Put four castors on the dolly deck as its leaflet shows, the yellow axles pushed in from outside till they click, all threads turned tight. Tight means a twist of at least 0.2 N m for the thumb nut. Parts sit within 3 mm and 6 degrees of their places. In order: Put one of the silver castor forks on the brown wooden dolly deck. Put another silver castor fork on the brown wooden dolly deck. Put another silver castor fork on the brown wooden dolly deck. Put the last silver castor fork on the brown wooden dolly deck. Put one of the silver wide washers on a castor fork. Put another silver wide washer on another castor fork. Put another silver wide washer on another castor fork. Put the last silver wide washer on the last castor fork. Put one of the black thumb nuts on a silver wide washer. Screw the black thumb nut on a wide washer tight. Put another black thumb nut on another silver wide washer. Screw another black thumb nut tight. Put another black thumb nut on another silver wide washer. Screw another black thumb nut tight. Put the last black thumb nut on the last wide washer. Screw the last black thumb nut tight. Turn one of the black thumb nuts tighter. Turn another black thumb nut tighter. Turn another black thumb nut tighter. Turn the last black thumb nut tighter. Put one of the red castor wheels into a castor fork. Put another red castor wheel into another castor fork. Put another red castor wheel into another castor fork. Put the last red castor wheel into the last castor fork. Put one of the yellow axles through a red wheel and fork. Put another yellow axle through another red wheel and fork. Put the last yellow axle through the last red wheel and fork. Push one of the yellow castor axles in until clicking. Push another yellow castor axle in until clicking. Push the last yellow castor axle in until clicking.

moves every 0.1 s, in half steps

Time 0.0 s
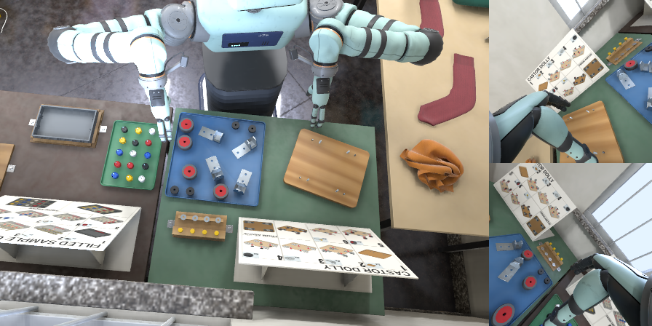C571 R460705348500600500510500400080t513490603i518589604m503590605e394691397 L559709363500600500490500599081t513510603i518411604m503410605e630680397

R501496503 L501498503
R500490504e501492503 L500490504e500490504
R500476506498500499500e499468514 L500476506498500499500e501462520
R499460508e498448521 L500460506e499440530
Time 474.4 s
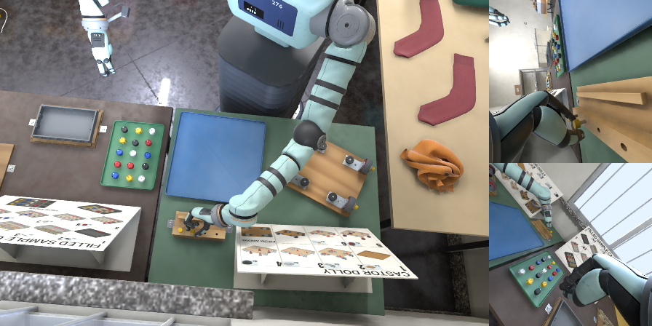C571 R416714392500599483506483402000t509536602i519538604m502542606e411660494 L476755284461573444582500443008t513475604i513447606m505463562e560719347

Lt500496500i501506500
Lt500496500
Lt500496500i500502499
Lt500498499i500505498
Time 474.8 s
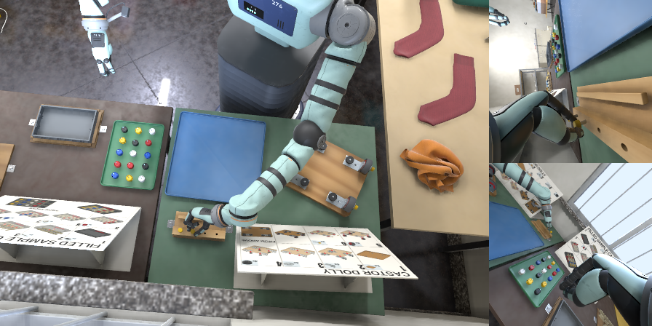C571 R416714392500599483506483402000t509536602i519538604m502542606e411660494 L476755284461573444582500443004t513473605i513450606m505463562e560719347

Lt500495498i501509497m500500499
Lt501491497i502513496m500500497
Lt501490497
Lm500500497
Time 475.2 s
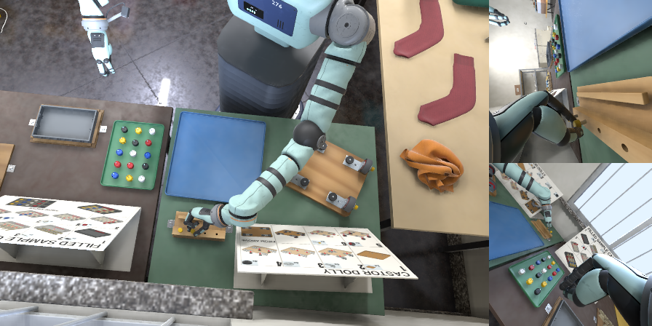C571 R416714392500599483506483402000t509536602i519538604m502542606e411660494 L476755284461573444582500443003t513473604i513452606m505463560e560719347

Lm500500497
Lt500494498i501508497
Lt500495499i501507498m500500497
Lt501493498i502509497
L504488501t501492498i502510497m500500498
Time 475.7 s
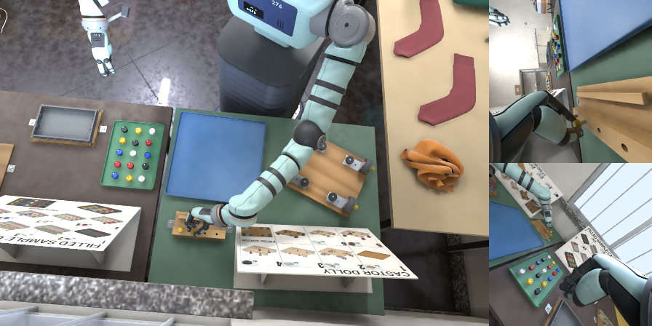C571 R416714392500599483506483402000t509536602i519538604m502542606e411660494 L476755284461573444582500443003t513473604i513451606m506463556e560719347

L504478501t500495499i501507498m500500498
L504464501t500494498i501508497
L503456503t500495499i501507498
L505452504t500496499i501505499
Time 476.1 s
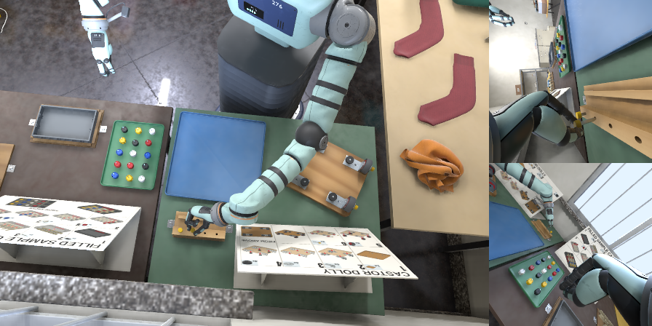C571 R416714392500599483506483402000t509536602i519538604m502542606e411660494 L476749284462573444582500443004t513473604i514452606m506463554e561718346

L508450507503500499500t500495499m500500501
L521454523507504492500i500505498
L539462543511508483500m500500502
L554476560515512474500t501494498i501506497m500500501
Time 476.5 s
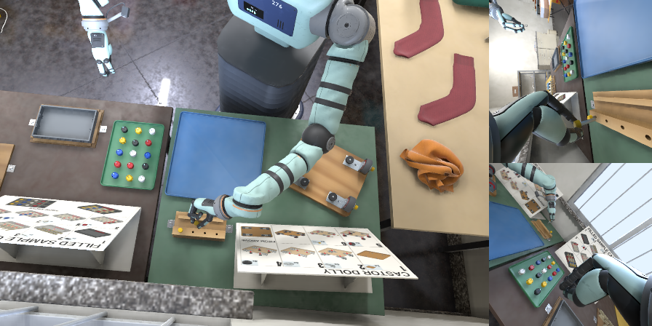C571 R416714392500599483506483402000t509536602i519538604m502542606e411660494 L481740289465578448581496441004t513474604i513452606m506463555e567717344

L562486572519514469500t501493498i501507498
L567494576518516466500t501491498i501508498m500500498
L568496578516518463500t501491497i501509497
L568498578515520463500t501490497i502510496
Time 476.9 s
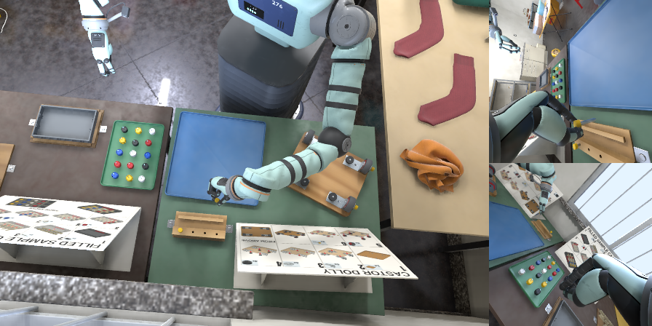C571 R416714392500599483506483402000t509536602i519538604m502542606e411660494 L495738306482590460571484431003t513473604i513452606m506463554e577715341

L567498580513520462500i502511496m500499498
L567498580510520459500e530472484
L567498580508522458500t501490497
L567498580507522460500
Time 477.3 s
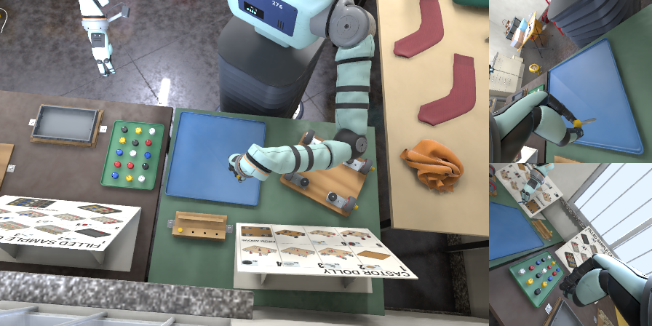C571 R416714392500599483506483402000t509536602i519538604m502542606e411660494 L511739323504594466553469421003t513473604i514452605m506462553e586709338

L567498580505522459500
L567500582503524458500
L567498582503526460500
L569498583501526460500e496462488
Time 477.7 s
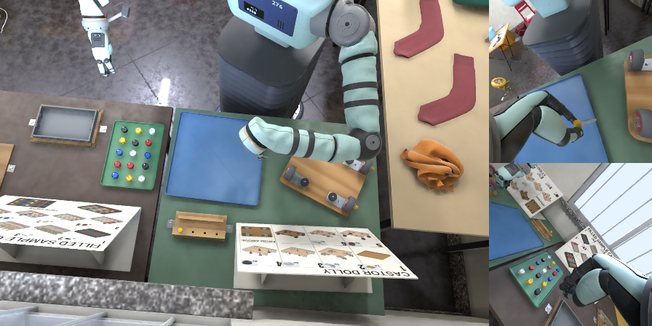C571 R416714392500599483506483402000t509536602i519538604m502542606e411660494 L526739341525590464527457414003t513473604i514452605m506462553e590699334

L568500585496528460500
L566502584496530460500
L568504585496528460500
L566518579494530461500
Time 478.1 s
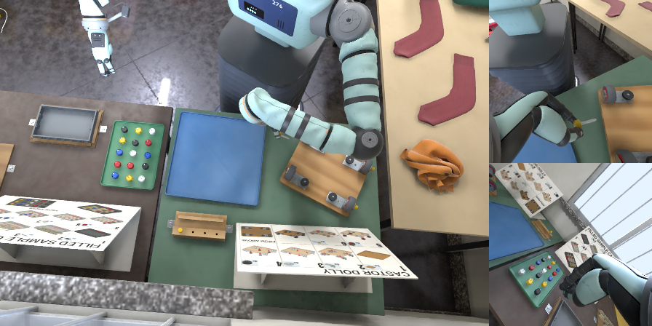C571 R416714392500599483506483402000t509536602i519538604m502542606e411660494 L541739359541578452494450414003t513473604i514452605m506462553e586691331

L561538574491530462500
L551552556492528467500
L541558533492526471500
L533552515495518481500
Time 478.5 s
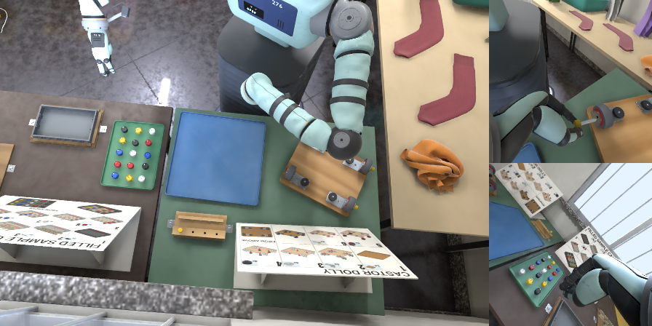C571 R416714392500599483506483402000t509536602i519538604m502542606e411660494 L553750370546562436462449423003t513473604i514452605m506462553e573696333

L527540502497508490500
L518524498
L509508499t502491497i501508497
Lt502492498i501507498
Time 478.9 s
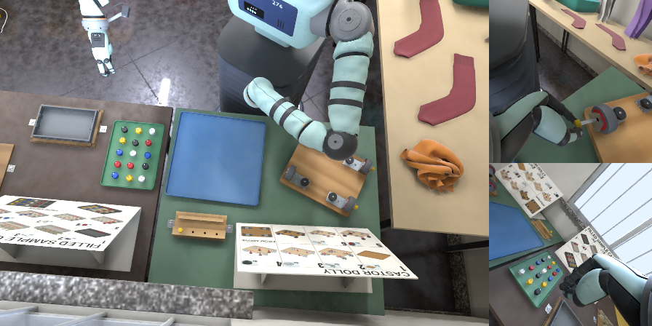C571 R416714392500599483506483402000t509536602i519538604m502542606e411660494 L557756370547559434457450425003t513473604i514452605m506462553e574700334

Lt502496499i501504499m500500501
Lt501496499m500501502
hold
Li500505498m500501502
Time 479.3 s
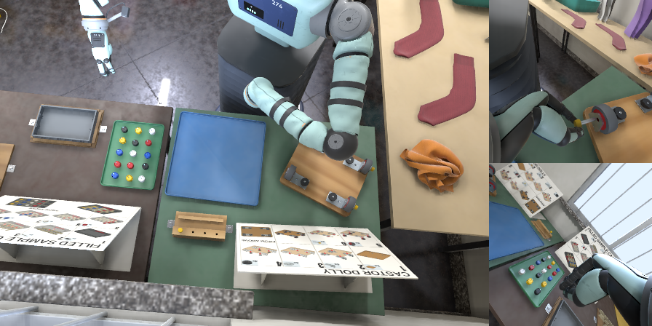C571 R416714392500599483506483402000t509536602i519538604m502542606e411660494 L556756370547559434457450425004t514473604i514451606m506463554e575700334

L501500498499500497500
L500500496
L504498495499498497500
L509498495
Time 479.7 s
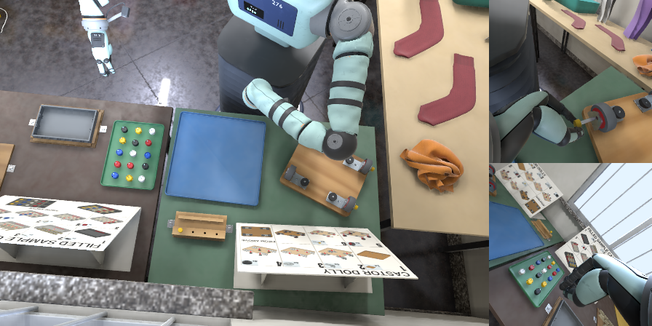C571 R416714392500599483506483402000t509536602i519538604m502542606e411660494 L556756369548558434457450425003t514473604i513452605m506463555e574700334

L512498496
L512498496
L512498496
L512498496
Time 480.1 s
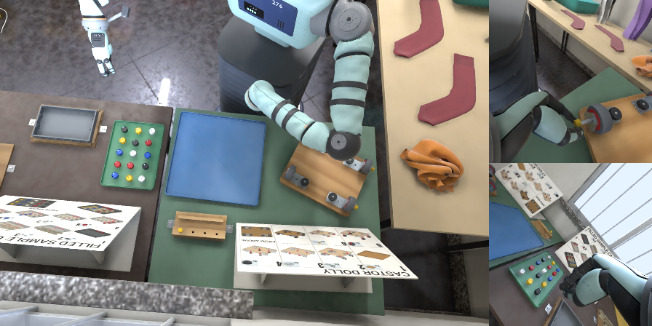C571 R416714392500599483506483402000t509536602i519538604m502542606e411660494 L559756368549557434457450425003t514473604i513452605m506463555e576700334

L513498494
L511498494
L510498495
L512498496
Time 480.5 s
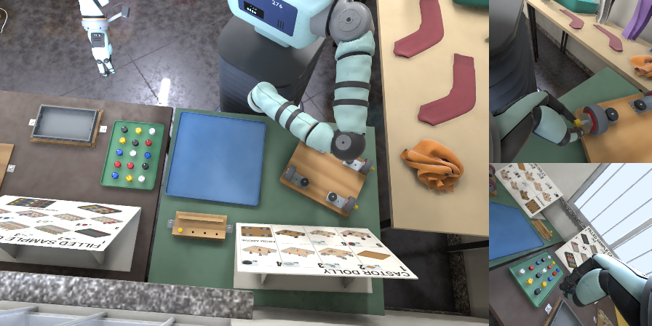C571 R416714392500599483506483402000t509536602i519538604m502542606e411660494 L561756367549557434457450425003t514473604i513452605m506463555e579699333

L512498496
L512498496
L512498496
L508498497
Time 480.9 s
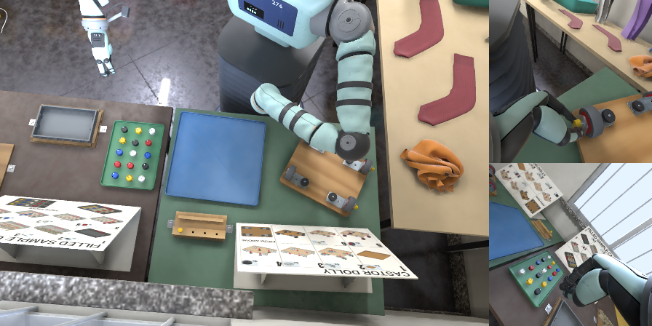C571 R416714392500599483506483402000t509536602i519538604m502542606e411660494 L563756365549557434457450425003t514473604i513452605m506463555e582699333

Lt499496499m500500501
hold
hold
hold
